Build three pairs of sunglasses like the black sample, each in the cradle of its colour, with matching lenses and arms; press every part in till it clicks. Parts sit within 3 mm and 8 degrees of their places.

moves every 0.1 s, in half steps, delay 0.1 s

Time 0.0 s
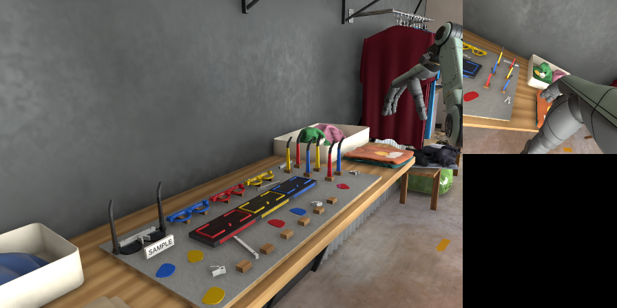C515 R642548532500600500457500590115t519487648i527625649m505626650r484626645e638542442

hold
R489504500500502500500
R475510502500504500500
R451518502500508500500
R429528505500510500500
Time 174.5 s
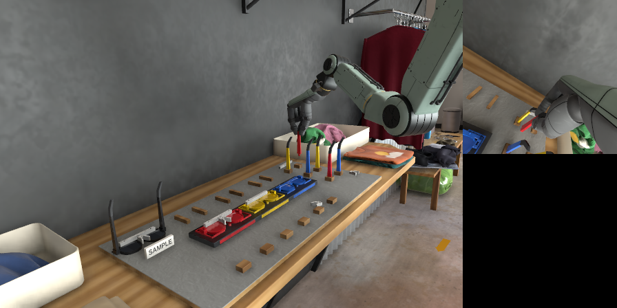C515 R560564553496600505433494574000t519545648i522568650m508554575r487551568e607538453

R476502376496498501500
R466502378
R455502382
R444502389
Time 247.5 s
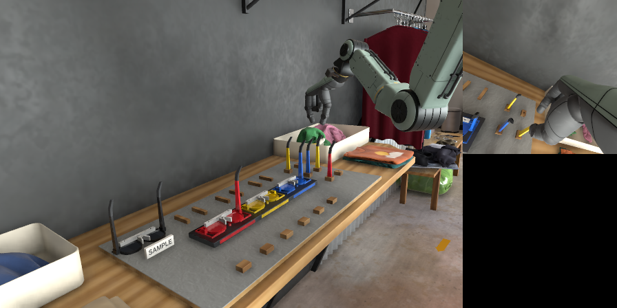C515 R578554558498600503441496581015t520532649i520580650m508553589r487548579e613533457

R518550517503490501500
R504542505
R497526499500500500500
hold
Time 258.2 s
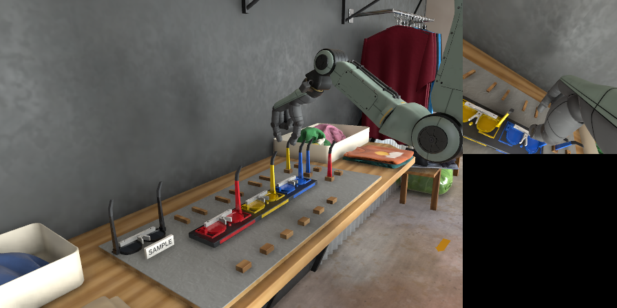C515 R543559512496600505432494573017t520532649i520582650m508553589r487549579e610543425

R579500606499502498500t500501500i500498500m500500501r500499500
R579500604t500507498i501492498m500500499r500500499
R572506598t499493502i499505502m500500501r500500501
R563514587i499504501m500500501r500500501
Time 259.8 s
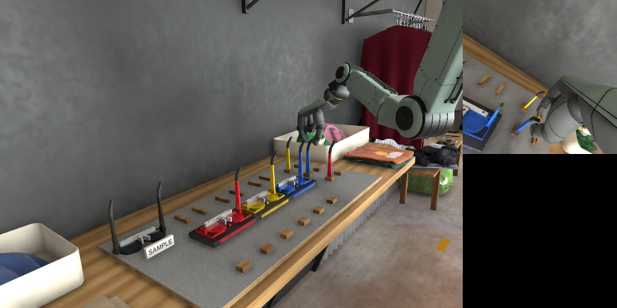C515 R569571550497600504433495574014t519533649i520579650m508553590r487548580e612537448

R494534502
R498526501
R500514500
hold
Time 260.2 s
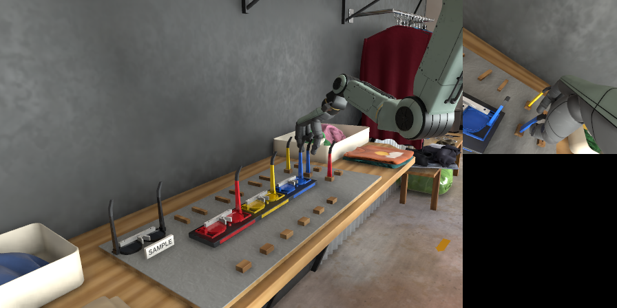C515 R567581551497600504433495574014t519533649i520579650m508553590r487548580e611537447

hold
Rt500504500i500498500
Rt501507500i501495500
hold
Rt500506500i500495500
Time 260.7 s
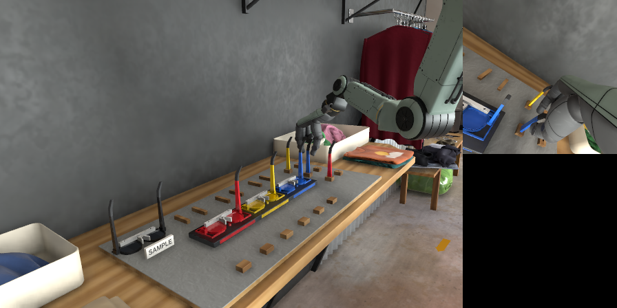C515 R568581552497600504433495574009t519537649i521577650m508553590r487548580e611537447

Rt500505500i500495500
Rt500505500i501495500
Rt500505500i501495500
Rt500501500i500498500
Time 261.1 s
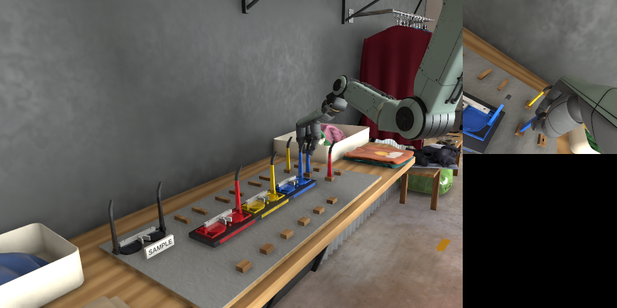C515 R568581551497600504433495574000t520543649i521571650m508553590r487548580e611537447

Rt500507497i501493497m500500499r500500499
Rt501514495i502486495m500500496r500500496
Rt502520493i503482493
R500494500t502518493m500500496r500500496
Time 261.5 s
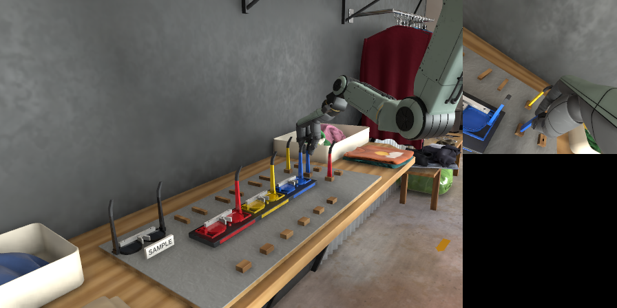C515 R568581551497600504433495574000t520545649i522569650m508553588r487548578e611537447

R500484500t502519493m500500496r500500497
R500478500t502518493i503482493m500500496r500500497
R500474500m500500496r500501497
R500474500
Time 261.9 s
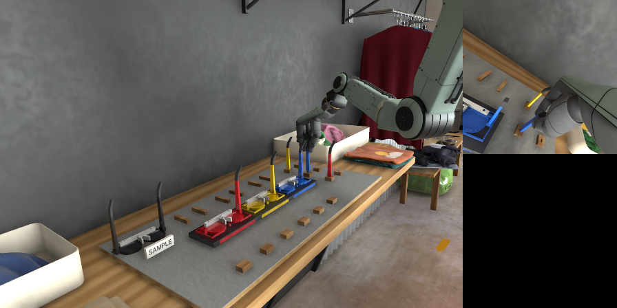C515 R568578551497600504433495574000t519546648i522569650m508553583r487548573e611537447

R500476500t503518494m500500496r500501497
R500486500
Rm500500497r500501497
Rm500501497
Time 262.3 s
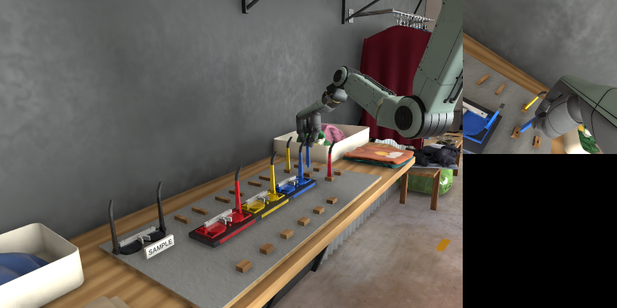C515 R568574551497600504433495574000t519546648i522569650m508553578r487550570e611536448

hold
R498496501r500501499
R495484498
R485470491
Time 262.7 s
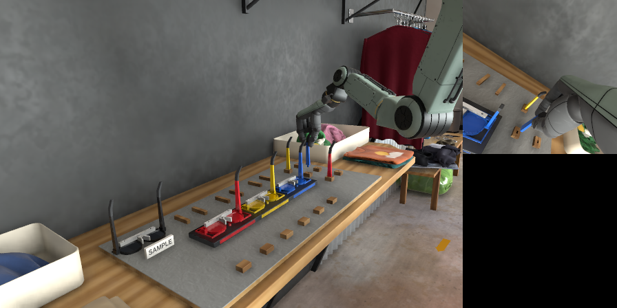C515 R567573551497600504433495574000t519546648i522569650m508554576r487551568e611536448

R461466477
R441470466
R443482467
R457492474
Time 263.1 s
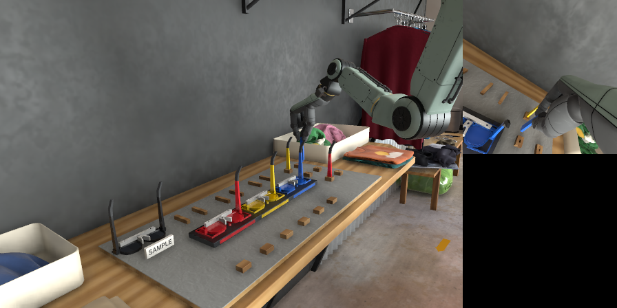C515 R560567547497600504433494574000t519546648i522569650m508554576r487551567e609537447

R459498473498500501500
R453500463
R441498440499500503500
R435496420
